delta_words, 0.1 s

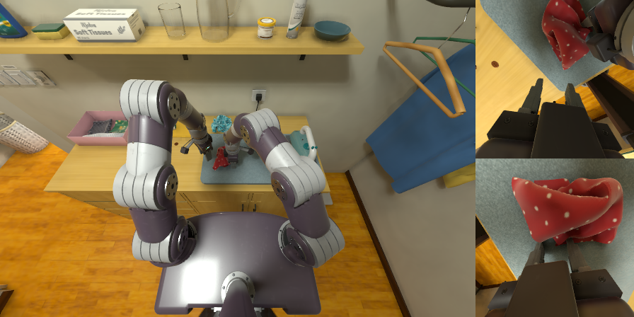R -22 749 454, 1 100 3, -1 -3 100, 46. L -157 648 437, 0 100 1, 65 0 -76, 46. Base. Head 0 57. Camera 1679, 0 84 54, 100 0 0

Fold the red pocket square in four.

R left 1 up 1 away 5 tipaway 0 L right 0 B500500500
